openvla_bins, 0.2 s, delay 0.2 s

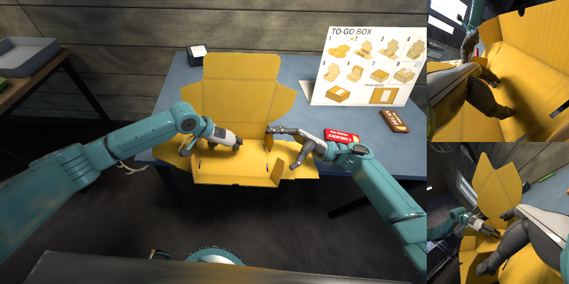R 206 19 527, -94 34 -9, -34 -81 48, 96, tips 15 -21 118, 21 114 121, 5 117 120. L 39 19 614, 6 33 94, -100 -5 8, 65, tips 14 -4 124, 21 -85 126, 4 -83 125. Base. Head 4 54. Camera 1326, 0 -59 -81

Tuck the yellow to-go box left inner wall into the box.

128 131 131 130 128 128 255 128 128 128 128 128 128 127 127 128 128 128 128 128 128 128 120 129 126 128 128 128 128 128 128 128 128 128 128 128 128
